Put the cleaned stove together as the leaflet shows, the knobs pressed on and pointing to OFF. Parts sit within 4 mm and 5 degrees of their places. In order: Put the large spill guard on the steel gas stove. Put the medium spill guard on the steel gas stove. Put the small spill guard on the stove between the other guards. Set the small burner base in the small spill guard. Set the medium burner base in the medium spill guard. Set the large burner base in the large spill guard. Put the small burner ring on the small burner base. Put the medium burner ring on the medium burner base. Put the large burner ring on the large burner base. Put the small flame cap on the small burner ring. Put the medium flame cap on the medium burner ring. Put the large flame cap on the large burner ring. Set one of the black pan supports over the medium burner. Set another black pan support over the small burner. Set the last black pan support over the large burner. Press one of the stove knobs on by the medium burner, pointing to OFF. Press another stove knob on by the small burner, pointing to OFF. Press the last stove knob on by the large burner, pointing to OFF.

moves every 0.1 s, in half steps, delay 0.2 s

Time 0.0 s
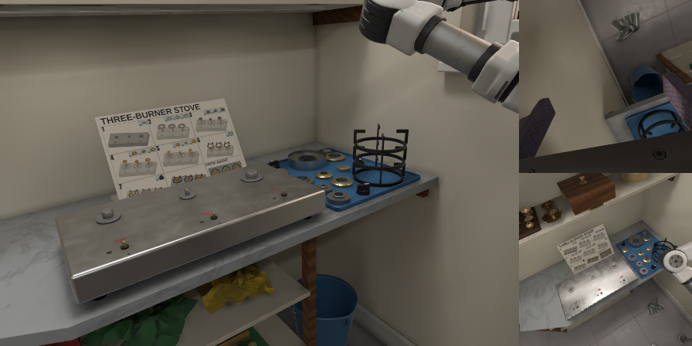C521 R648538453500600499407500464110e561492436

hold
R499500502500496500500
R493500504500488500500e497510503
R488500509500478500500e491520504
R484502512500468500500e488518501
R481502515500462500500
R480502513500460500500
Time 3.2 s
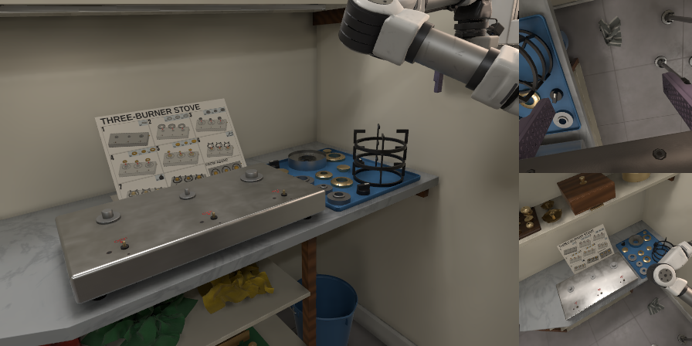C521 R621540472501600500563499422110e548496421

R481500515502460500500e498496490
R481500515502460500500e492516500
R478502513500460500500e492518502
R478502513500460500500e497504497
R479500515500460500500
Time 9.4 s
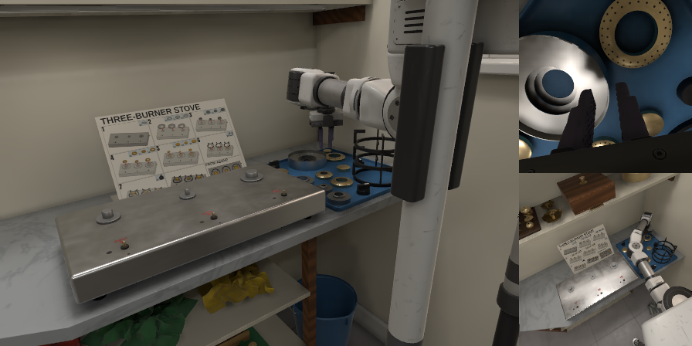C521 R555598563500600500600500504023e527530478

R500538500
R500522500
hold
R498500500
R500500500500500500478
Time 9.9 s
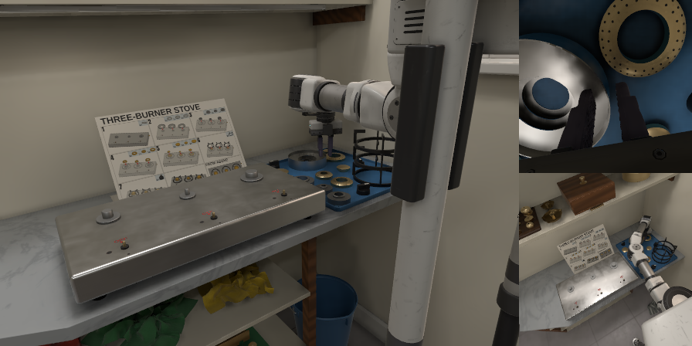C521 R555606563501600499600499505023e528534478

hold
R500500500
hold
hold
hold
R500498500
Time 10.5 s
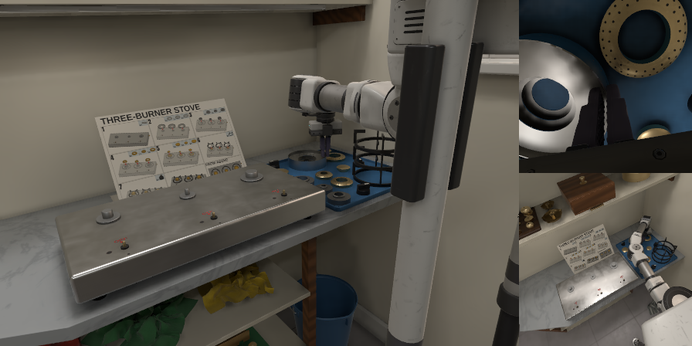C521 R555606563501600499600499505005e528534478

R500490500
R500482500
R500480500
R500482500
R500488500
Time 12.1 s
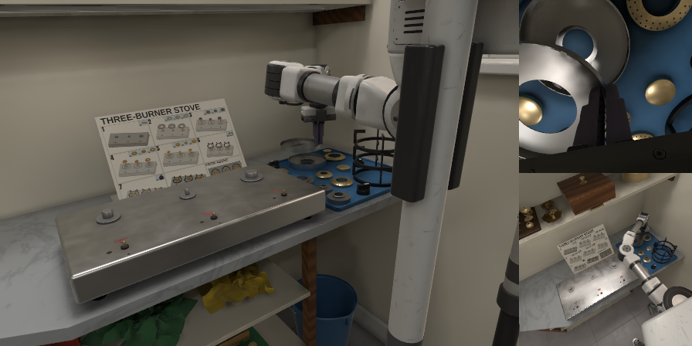C521 R544589548501600500599499515004e509523466

R430482411498480500500
R432484411500480500500
R432484411500480500500e438488408
R432484411498480500500
R432484411498482500500
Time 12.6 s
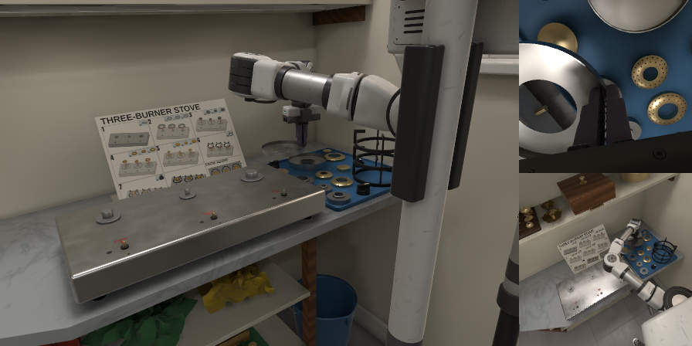C521 R527584527501600500595499532004e491518444

R432484411498482500500
R430486410500480500500
R432492411500480500500
R438514420498482500500
R450536436498486500500
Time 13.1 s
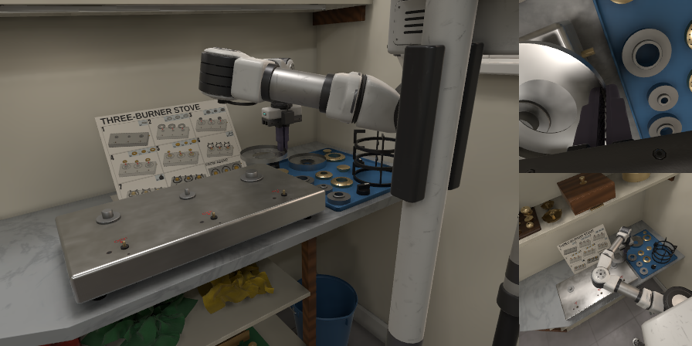C521 R510581505500600501588499547004e481515420

R469548462
R488544484500496500500
R497528497
hold
hold
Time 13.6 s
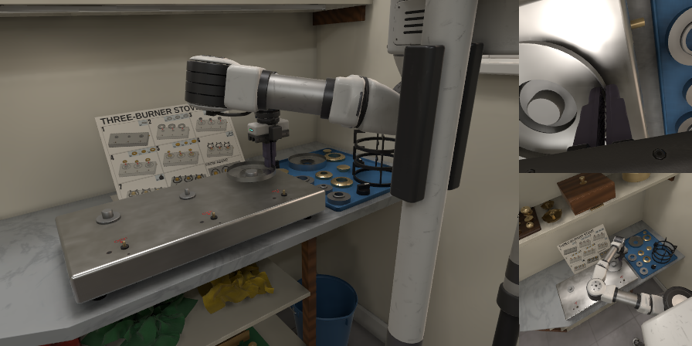C521 R504590496501600500585500553004e478518410

hold
R502500500
R502504500498502499500
R502506500
R502508500
R502508500
R500508500
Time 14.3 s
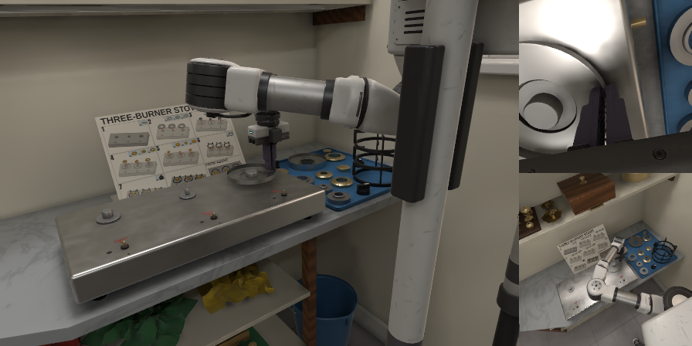C521 R504591496501600499585499553004e478519411

R500508500500500500513
hold
R500500500
hold
hold
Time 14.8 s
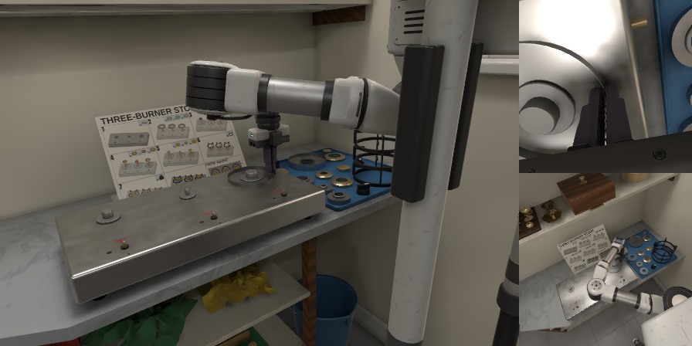C521 R504592496501600499585499553008e478520411

hold
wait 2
R500476502
R504456507500498500505
R518458541500496500500
R532480577500492500500
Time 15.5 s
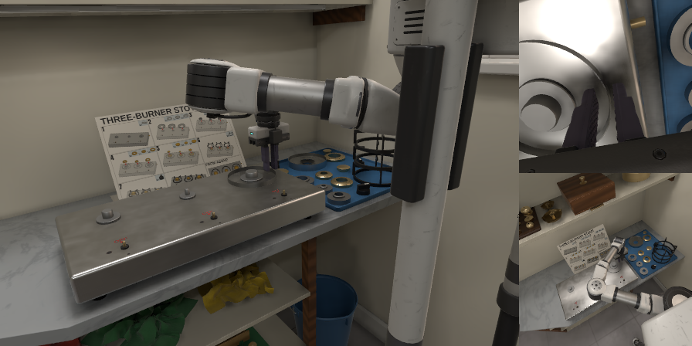C521 R504588496501600499585499553017e478517411

R543506605500492498500
R544522611500490500500
R546530610502490500500
R546532608502490501500
R544532611502490500500
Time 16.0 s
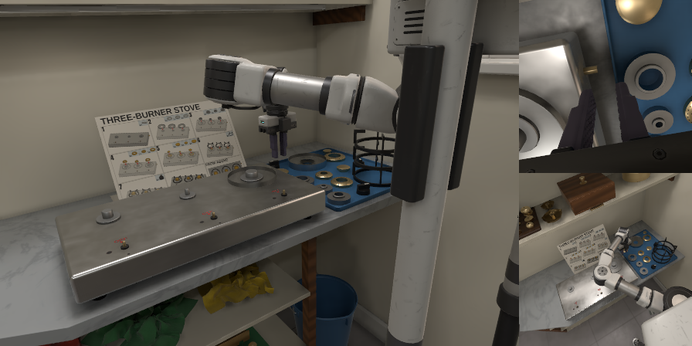C521 R512588517502600498581500558022e483518430

R544532611502490500500
R543536607502490500500
R541540597502490501500
R528544567
R515542538500496502500
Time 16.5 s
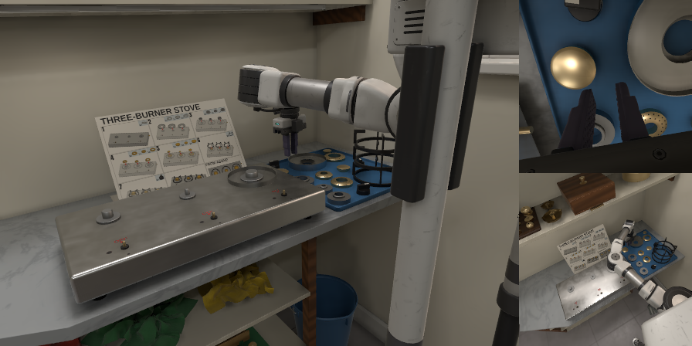C521 R524598546502600499575499566022e502527460

R503528514
R501512506
R498502500502500500500
hold
hold
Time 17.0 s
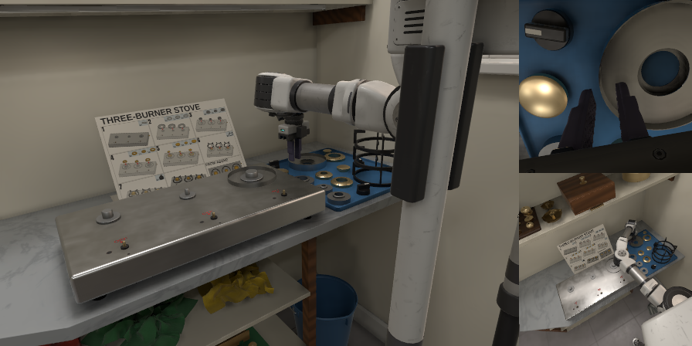C521 R526603551502600499574499567022e507531464

R499512496
R501522494500502500500
R499528494
R500524498
R500516500
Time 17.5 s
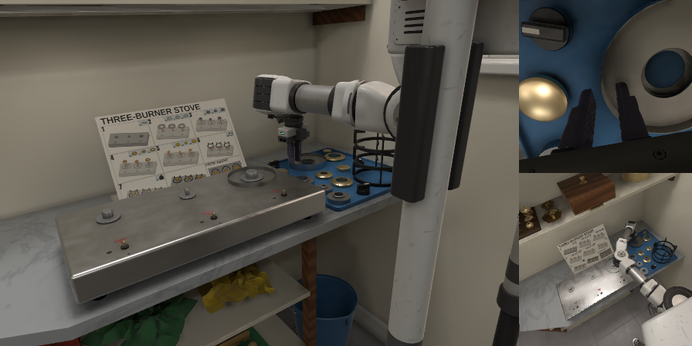C521 R526607550502600499575499567022e506532464

hold
hold
R500500500500500500478
hold
hold
hold
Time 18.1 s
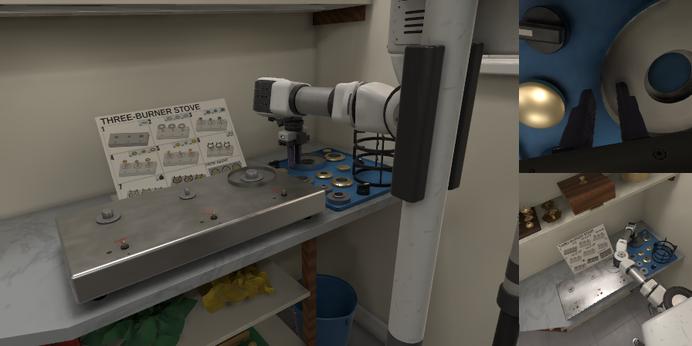C521 R526609550502600499575499567019e506533464

hold
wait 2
R500492500
R500484500
R498478500
R500480500
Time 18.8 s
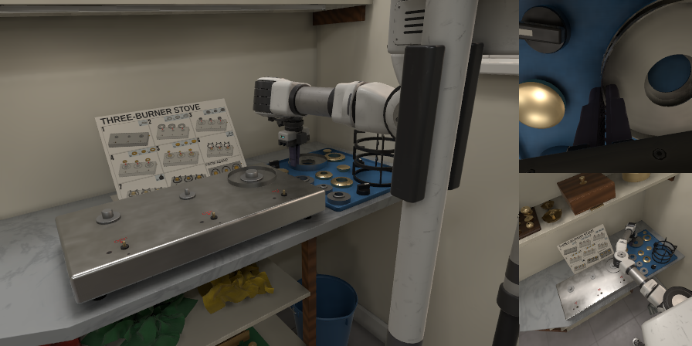C521 R526608550502600499575499567004e506533464

R500488500
hold
hold
R497476497
R489452490
